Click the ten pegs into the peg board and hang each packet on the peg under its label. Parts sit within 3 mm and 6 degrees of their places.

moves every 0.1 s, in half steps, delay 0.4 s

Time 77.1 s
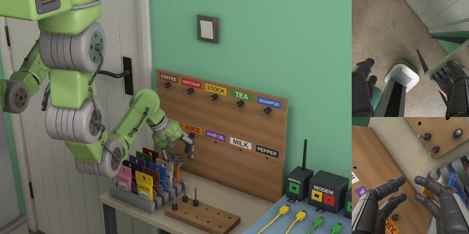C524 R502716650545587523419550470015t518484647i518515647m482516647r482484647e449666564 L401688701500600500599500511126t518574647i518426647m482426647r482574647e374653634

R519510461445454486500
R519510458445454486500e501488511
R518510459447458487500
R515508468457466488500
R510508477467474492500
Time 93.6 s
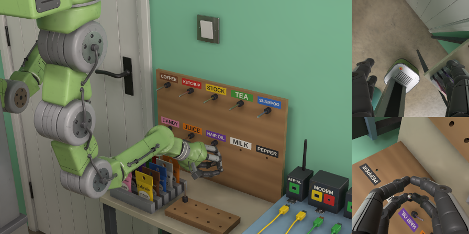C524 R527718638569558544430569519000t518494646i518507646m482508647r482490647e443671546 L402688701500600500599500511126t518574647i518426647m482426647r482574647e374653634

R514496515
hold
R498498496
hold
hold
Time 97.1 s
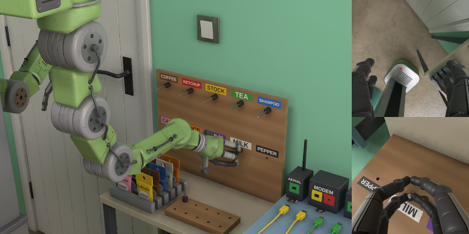C524 R542718651573556541432550553000t518494646i518507646m482508647r482490647e453670561 L402688701500600500599500511126t518574647i518426647m482426647r482574647e374653634

R464492481461460478500
R472508499453452474500
R473510503451450474500
R472510501451450474500
R472508499451448474500
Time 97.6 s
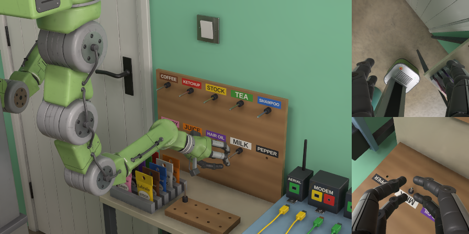C524 R529712638571556543429561536014t518485646i518514646m482515646r482485646e443670546 L401688700500600500599500511126t518574647i518426647m482426647r482574647e374653634

R472506499453450474500
R472508499453450474500
R470510500452450476500
R473508500452450476500
R472508501452450476500
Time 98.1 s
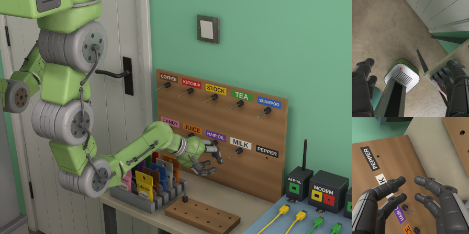C524 R523715639564560547440578482015t518484646i518515646m482516646r482485646e442669544 L402688701500600500599500511126t518574647i518426647m482426647r482574647e374653634

R472508501452450473500
R470508500452450473500
R472506501452450476500
R470508500452450476500
R472508501452450476500
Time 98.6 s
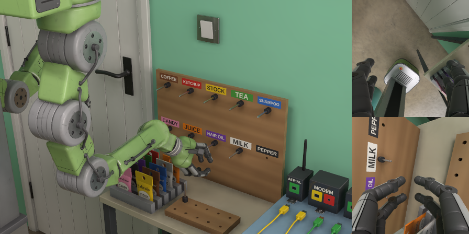C524 R515718639557568547482566427015t518484646i518515646m482516647r482484646e441668543 L402688701500600500599500511126t518574647i518426647m482426647r482574647e374653634

R472510501452450476500
R473508503455452475500
R479506500462460479500
R483504498472470486500
R490500499485484492500
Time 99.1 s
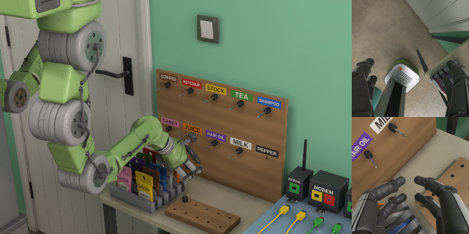C524 R508720640553574541531528409015t518484646i518515646m482516647r482484646e442667545 L401688701500600500599500511126t518574647i518426647m482426647r482574647e374653634

R496500499
hold
hold
R501518499
R501540499
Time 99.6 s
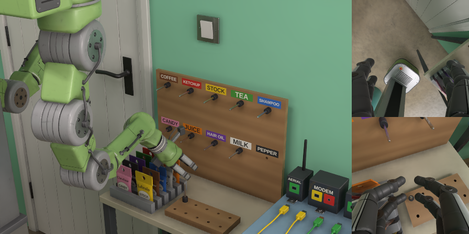C524 R503721640554576536556500417015t518484646i518515646m482516647r482484646e443666545 L401688701500600500599500511126t518574647i518426647m482426647r482574647e374653634

R500558497
R500562497
R500560497
R499548499
R499528499
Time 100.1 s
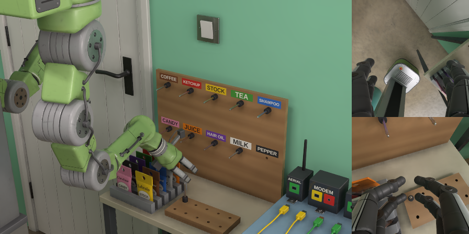C524 R504727640553576536556500417015t518484646i518515646m482516647r482484646e443667546 L401688701500600500599500511126t518574647i518426647m482426647r482574647e374653634

hold
R500500497
hold
Rt500502500i500498500m500497500r500502500
Rt500504500i500496500m500495500r500504500
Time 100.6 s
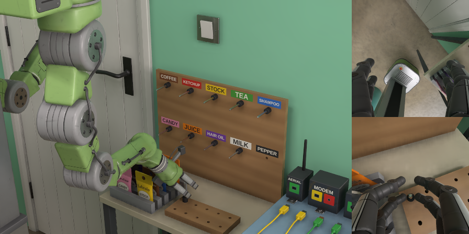C524 R504739640554576536556500417015t518484646i518515646m482516647r482484646e444668548 L402688701500600500599500511126t518574647i518426647m482426647r482574647e374653634

hold
Rt500504500i500496500m500495500r500504500
Rt500504500i500496500m500495500r500504500
Ri500496500m500495500r500504500
Rt500504500i500496500m500495500r500504500
Rt500504501i500496501m500500499r500499500
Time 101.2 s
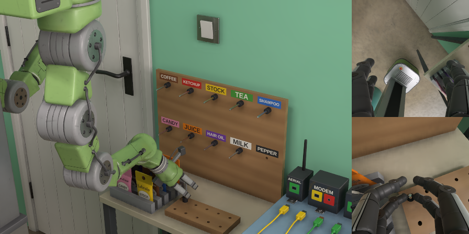C524 R504739640553576536556500417008t518488646i518512646m482512647r482488646e444668548 L401688701500600500599500511126t518574647i518426647m482426647r482574647e374653634

Ri500496500m500500499
Rt500500499i500498499m500495498r500504498
Rt500504497i500492496m500488496r500511496
Rt500502498i500496497m500492498r500508498
R499496499r500507498
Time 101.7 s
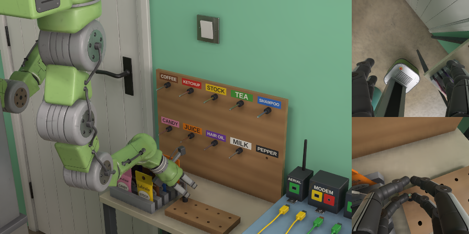C524 R504739640553576536556500417000t518493647i518507647m482509647r482489647e444668548 L401688701500600500599500511126t518574647i518426647m482426647r482574647e374653634

R499480499
R501460499m500493497
R506432497504504504500
R512418495513512506500
R525436490526528513500
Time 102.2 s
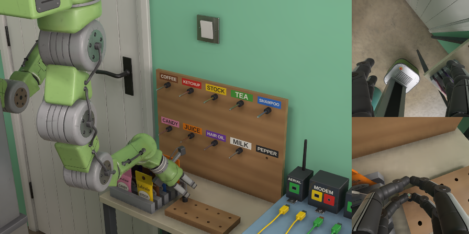C524 R504738640553576536556500417000t518493646i518506646m482508647r482490647e444668548 L401688701500600500599500511126t518574647i518426647m482426647r482574647e374653634

R537470485536540519500
R546490482544546523500
R547494483545546525500
R544494484545546525500
R544494484546548523500
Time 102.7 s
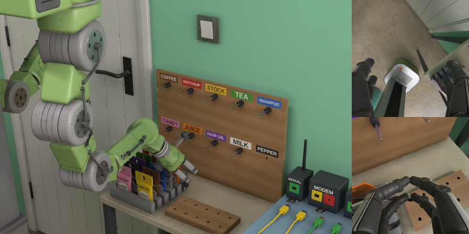C524 R507723639553575539544514411000t518493646i518506646m482508647r482490647e442667545 L401688701500600500599500511126t518574647i518426647m482426647r482574647e374653634

R543496482545548522500
R544492484545548522500
R544492484545546525500
R544494484545548525500
R544496484545548525500
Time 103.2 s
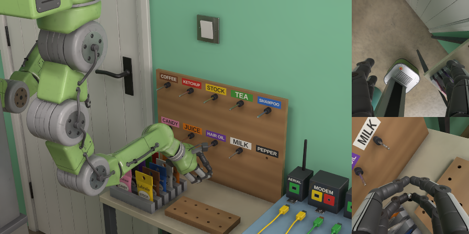C524 R519722635555570546499555417000t518493646i518506646m482508647r482490647e441668543 L402688701500600500599500511126t518574647i518426647m482426647r482574647e374653634

R543494485545548522500
R544494484545546522500
R544492484545546522500
R544492484545548525500
R543492485545548525500
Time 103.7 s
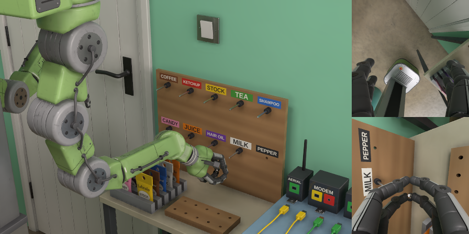C524 R531721632560564548456577453000t518493646i518506646m482508647r482490647e442669545 L402688701500600500599500511126t518574647i518426647m482426647r482574647e374653634

R543494485545548525500
R545494486545546525500
R548494492544546523500
R551490500542544522500
R546492515529530516500
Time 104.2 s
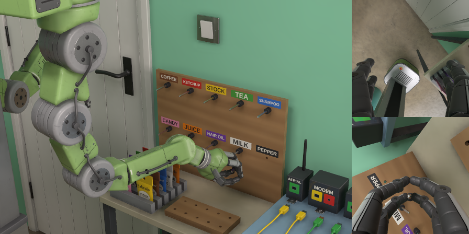C524 R543719628567558546432573508000t518493646i518506646m482508647r482490647e445670548 L402688701500600500599500511126t518574647i518426647m482426647r482574647e374653634

R538494526515516508500
R522496523
hold
R499498499
hold
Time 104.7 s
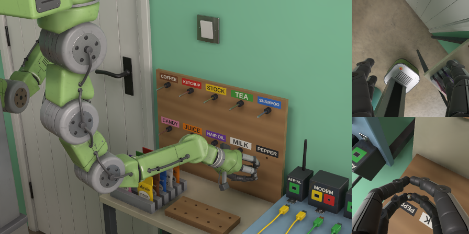C524 R555718629572556541431551552000t518493646i518506646m482508647r482490647e453670554 L402688701500600500599500511126t518574647i518426647m482426647r482574647e374653634

hold
hold
hold
R503500506
R506500511
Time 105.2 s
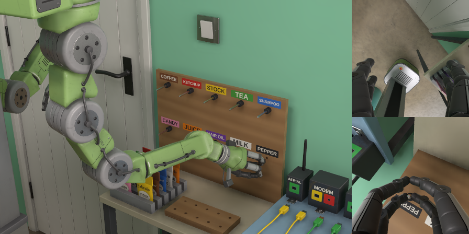C524 R557717631572556541432550553000t518493646i518506646m482508647r482490647e454670555 L401688701500600500599500511126t518574647i518426647m482426647r482574647e374653634

R508498512
R506496511
R506498508
R506498508
hold
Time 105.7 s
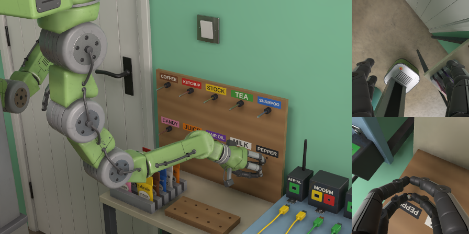C524 R558718632572556540432550553000t518493646i518506646m482508647r482490647e456669557 L402688701500600500599500511126t518574647i518426647m482426647r482574647e374653634

hold
R501498501
hold
R503498503
R505498507
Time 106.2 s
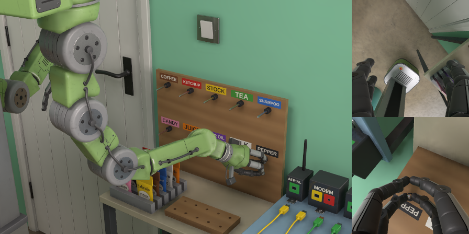C524 R559718634572556540432550553000t518493646i518506646m482508647r482490647e457669558 L402688701500600500599500511126t518574647i518426647m482426647r482574647e374653634

R509496514
R512496519
R517496523
R523492529
R526490534
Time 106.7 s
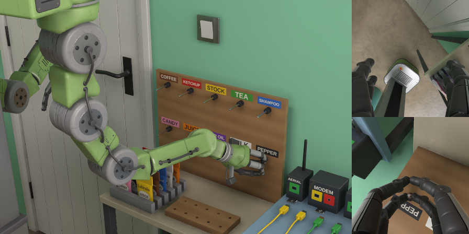C524 R560718635572556540432550553000t518493646i518506646m482507647r482490647e457669559 L401688701500600500599500511126t518574647i518426647m482426647r482574647e374653634

R521492530
R521492527
R516492518
R510494509
R503496503
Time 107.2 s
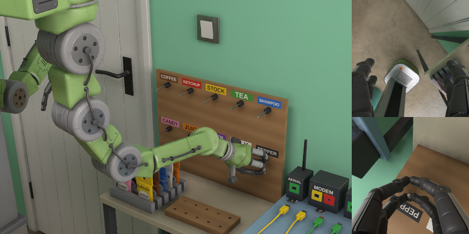C524 R561718636572556540432550554000t518493646i518506646m482507646r482489646e460668562 L401688700500600500599500511126t518574647i518426647m482426647r482574647e374653634

R498496496
R498496496
hold
hold
hold
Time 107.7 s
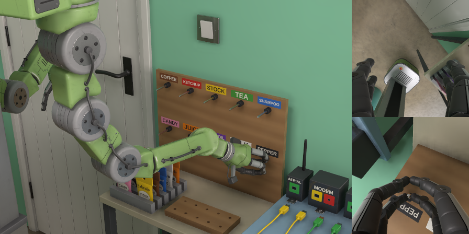C524 R561718636572556541432550553000t518493646i518506646m482507646r482489646e459668561 L401688701500600500599500511126t518574647i518426647m482426647r482574647e374653634

R486498482i500497499
R471494463t500499499i500500499m500498498r500504498
R449478443499498501500t500494500i500506500m500504499r500498499
R432462438496494502500t500491501i500510501m500509500r500494500
R406466467485480505500t500492501i500510501r500492500
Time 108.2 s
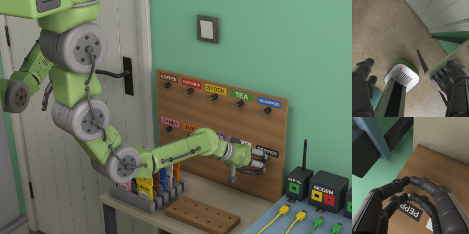C524 R561718636572556541432550553000t518493646i518506646m482507647r482490647e458669559 L402688701500600500599500511126t518574647i518426647m482426647r482574647e374653634

R386482504472466510500r500494501
R373494533465456515500m500503500r500497500
R370502542463454517500
R372504543463452517500
R369502543463452517500
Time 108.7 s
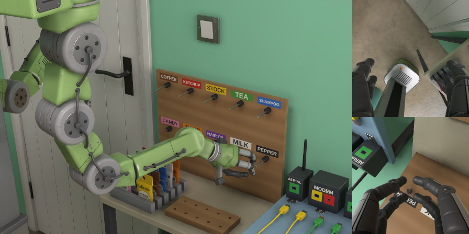C524 R544712626567561543426551543015t518484647i518515646m482515647r482485646e444669547 L401688700500600500599500511126t518574647i518426647m482426647r482574647e374653634

R368500542463452517500
R369502541463452517500
R368502542463452517500
R368502545463452517500
R368502545463452517500
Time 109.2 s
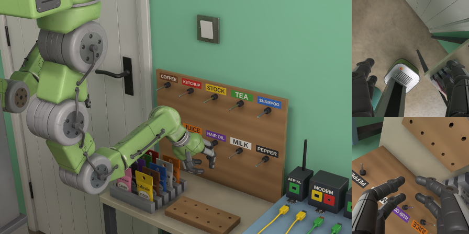C524 R510713636540582541412546494018t518483647i518517646m482517647r482483646e443667546 L402688701500600500599500511126t518574647i518426647m482426647r482574647e374653634

R369502543461454519500
R372502543463454517500
R379500542467458516500
R402500530474466514500
R430500521481476509500
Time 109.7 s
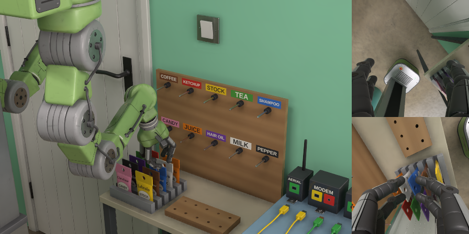C524 R480714645517595525417528451018t518483647i518517646m482517647r482483646e446664557 L401688701500600500599500511126t518574647i518426647m482426647r482574647e374653634

R465500509489486506500
R487498502
hold
hold
hold
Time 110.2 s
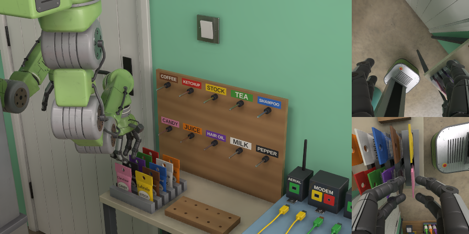C524 R452715654501600501437501422018t518483647i518517646m482517647r482483646e445657577 L401688701500600500599500511126t518574647i518426647m482426647r482574647e374653634

hold
R500518497t500501500i500499500m500498500r500501500
R500538497t500505499i500493498m500493498r500507498
R500548497t500502500i500498500m500498500r500502500
R501542499t500503499i500496499m500495499r500504499
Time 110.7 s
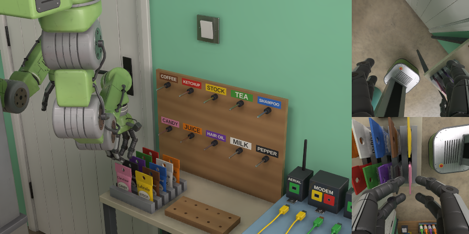C524 R452715654500600500438500421018t518483647i518517646m482517647r482483646e445657577 L401688701500600500599500511126t518574647i518426647m482426647r482574647e374653634

R501526499t500507497i500490496m500489496r500510496
Rt500500501i500500501m500501501r500499501
Rt500498501
Rt500495502i500506503m500506502
Rt500498501i500503501
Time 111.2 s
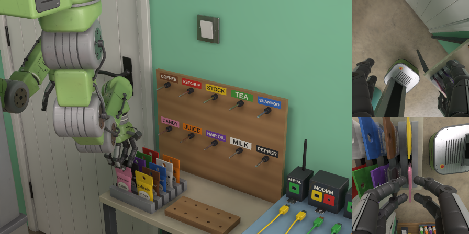C524 R452724654500600499438500421010t518487646i518513646m482512646r482487646e445659577 L401688701500600500599500511126t518574647i518426647m482426647r482574647e374653634

Rt500503500i500498500m500497500r500503500
R500500497t500505500i500495500m500495500r500505500
Rt500506500m500495500r500505500
Rt500505500i500495500m500495500r500505500
Rt500505500i500495500m500495500r500505500
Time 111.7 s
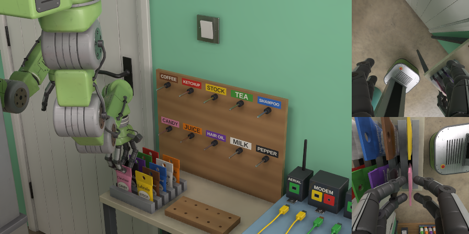C524 R452725654500600500438500421012t518486647i518514647m482514647r482486647e445659577 L401688701500600500599500511126t518574647i518426647m482426647r482574647e374653634

Rt500501499i500498499m500498499r500502499
Rt500504498i500493497m500494497r500506497
Rt500508496i500488494m500489494r500511494
Rt500510495i500486493m500487493r500513493
Ri500487494m500487494r500512494
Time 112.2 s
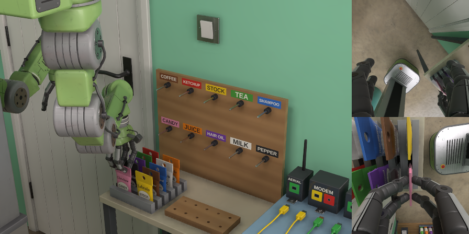C524 R452725654500600500438500421001t518492647i518509648m482509647r482491647e445659577 L401688701500600500599500511126t518574647i518426647m482426647r482574647e374653634

R500494497
R500476497t500508496m500488495
R500452497
R500426500
R500404497
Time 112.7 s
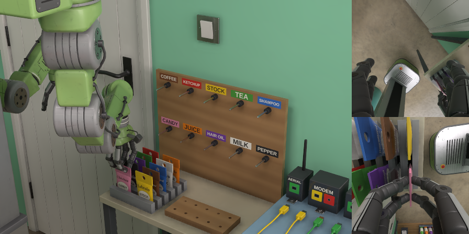C524 R452725654500600500438500421000t518493646i518508646m482507646r482493646e445659577 L401688701500600500599500511126t518574647i518426647m482426647r482574647e374653634

R500382500
R501374501500500500500
R512378516505500494500
R529396537514500488500
R552432568524500479500e506476532
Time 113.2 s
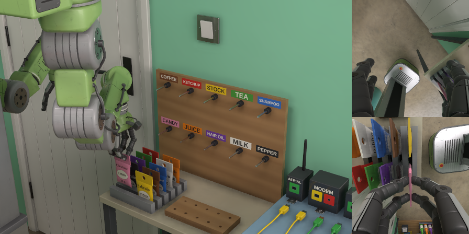C524 R452708654500600501438501421000t518493646i518508646m482507646r482493646e445654578 L401688701500600500599500511126t518574647i518426647m482426647r482574647e374653634

R568474591533500473500e507500531
R567518590531500474500e508518526
R558550576525500482500
R541576553515498489500
R529590537
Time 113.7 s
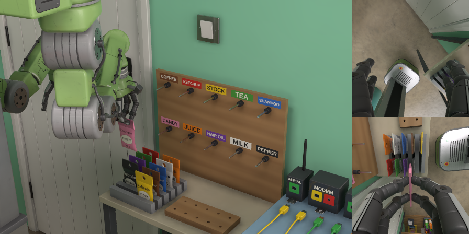C524 R457684662508599510439513422000t518493646i518508646m482507646r482493646e446646583 L401688701500600500599500511126t518574647i518426647m482426647r482574647e374653634

R524598527
R524594527
R526570531
R526540531
R517514520
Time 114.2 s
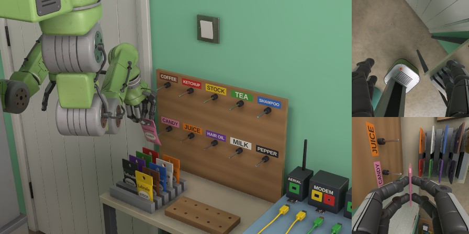C524 R472700681521594526442534425000t518493646i518508646m482507646r482493646e449652590 L401688701500600500599500511126t518574647i518426647m482426647r482574647e374653634

R506504505
hold
hold
hold
hold
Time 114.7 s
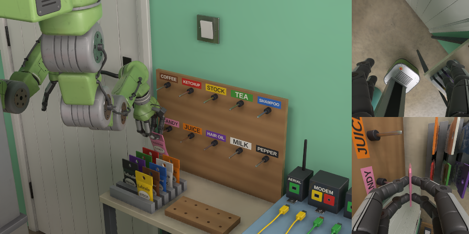C524 R477712689521594527443534426000t518493646i518508646m482507646r482493646e451651595 L401688701500600500599500511126t518574647i518426647m482426647r482574647e374653634

R509500505503500500500
R516502512506500497500
R518502516508500494500
R516500518510500492500
R516498518510500492500
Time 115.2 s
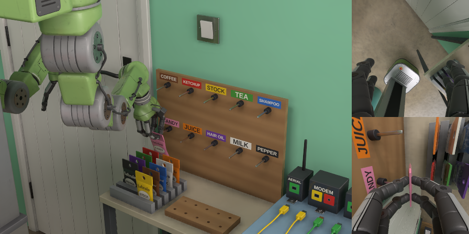C524 R477712688521594527443534426000t518493646i518508646m482507646r482493646e451652595 L401688701500600500599500511126t518574647i518426647m482426647r482574647e374653634

R515498516508502494500
R514500515508500494500
R514500515508500494500
R510498509
hold
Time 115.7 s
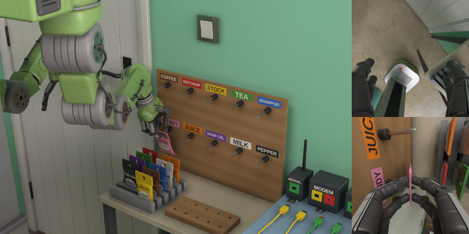C524 R482713694526591533445542428000t518493646i518508646m482507646r482493646e452651597 L401688701500600500599500511126t518574647i518426647m482426647r482574647e374653634

hold
hold
hold
hold
R501500496
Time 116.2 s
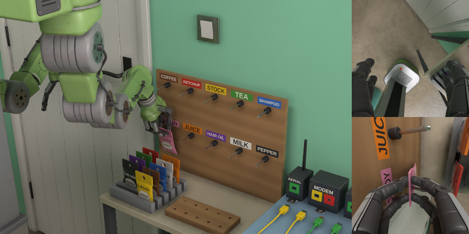C524 R484713697529588537446547430000t518493646i518507646m482507646r482493646e452651598 L401688701500600500599500511126t518574647i518426647m482426647r482574647e374653634

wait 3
Rt500504498i500493497m500494497r500506498
Rt500501500i500499500m500499500r500501500
Rt500499500i500501500m500501500r500499500
Rt500499500i500502500m500502500r500499500
Rt500498499i500502499m500502499r500498499
Ri500502500m500502500
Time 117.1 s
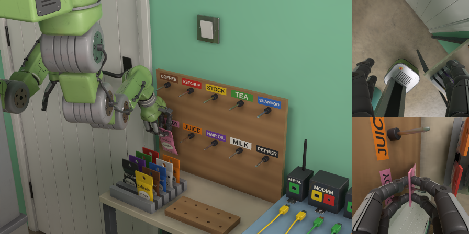C524 R484713696529588537446547430000t518492646i518507646m482507646r482492646e452652597 L401688701500600500599500511126t518574647i518426647m482426647r482574647e374653634

Ri500502500
hold
hold
Rt500499500m500501500
hold
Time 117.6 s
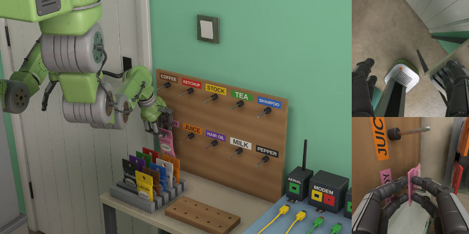C524 R484713696529588537446547430005t518489646i518511646m482510646r482489646e452652597 L401688701500600500599500511126t518574647i518426647m482426647r482574647e374653634

hold
Rr500499500
hold
Ri500501500
Rt500497500i500503500m500503500r500497500
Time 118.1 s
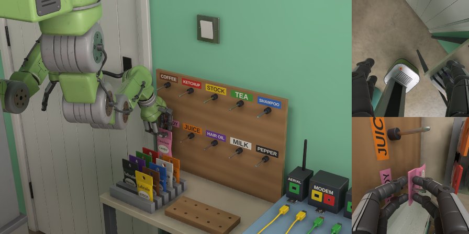C524 R484713696529588537446547430007t518488646i518511646m482511646r482489646e452652597 L401688701500600500599500511126t518574647i518426647m482426647r482574647e374653634

Rt500497501r500497501
R498492496
R497482494
R489472482
R476468467
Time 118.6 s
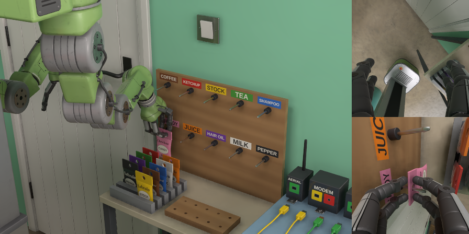C524 R484713696529588537446547430008t518488646i518512646m482512646r482488646e452652597 L401688701500600500599500511126t518574647i518426647m482426647r482574647e374653634

R476480440493500505500
R494498417481500515500
R523516403469500526500
R548530406461502532500
R555532421462502530500
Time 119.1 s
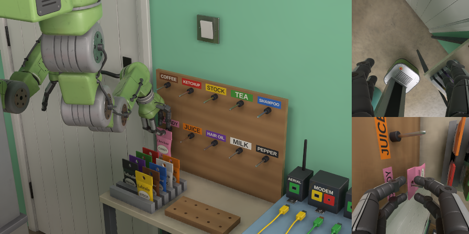C524 R481708692529589537446547430013t518485647i518514646m482514646r482485647e450654591 L401688701500600500599500511126t518574647i518426647m482426647r482574647e374653634

R547526442467500524500
R528514463480500517500
R512504481490500508500
hold
hold
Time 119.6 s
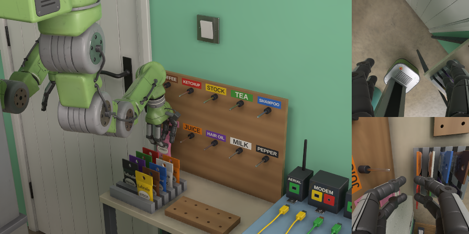C524 R487713672510599514439517423013t518485647i518514646m482514646r482485647e457652589 L401688701500600500599500511126t518574647i518426647m482426647r482574647e374653634

hold
R501518499
R501538499
R501548499
R500540500
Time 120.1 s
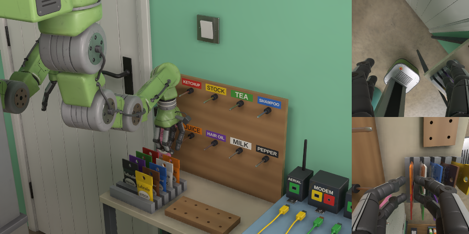C524 R490715667503600504438505422013t518485647i518514646m482514646r482485647e461650592 L401688701500600500599500511126t518574647i518426647m482426647r482574647e374653634

R500524497
R498508496
hold
hold
Rt500504500i500498501m500498501r500503500
